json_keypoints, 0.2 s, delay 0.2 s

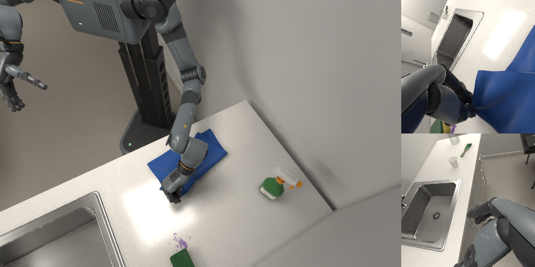R 477 -66 1264, 33 69 -65, 61 -68 -41, 96, tips 17 -13 122, 29 106 124, 6 107 125, -18 107 121. L 569 430 972, 28 24 -93, -68 73 -1, 0, tips 16 -41 124, 24 -54 126, 6 -44 123, -13 -47 121. Camera 781 560 1890, -47 -11 -88, -28 96 3
{"right": {"points": [437.2, -148.1, 1341.5, 441.4, -26.3, 1287.4, 512.1, -105.1, 1239.9], "thumb": [16.8, -12.7, 121.9], "index": [29.1, 105.9, 123.5], "middle": [5.6, 107.0, 124.6], "ring": [-18.0, 106.8, 121.1]}, "left": {"points": [535.1, 400.9, 1083.8, 562.0, 437.5, 972.3, 575.6, 422.9, 972.6], "thumb": [15.7, -40.8, 123.7], "index": [24.1, -54.4, 126.1], "middle": [5.6, -43.6, 122.7], "ring": [-12.6, -47.2, 120.8]}}

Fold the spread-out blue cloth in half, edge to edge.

{"right": {"points": [436.8, -148.2, 1341.6, 441.0, -26.4, 1287.6, 511.7, -105.1, 1240.1]}, "left": {"points": [543.0, 403.8, 1082.5, 570.1, 440.8, 971.2, 583.9, 425.8, 971.4], "thumb": [22.0, -77.6, 103.6], "index": [21.8, -29.4, 114.1], "middle": [5.6, -37.0, 118.6], "ring": [-13.0, -47.1, 120.8]}}
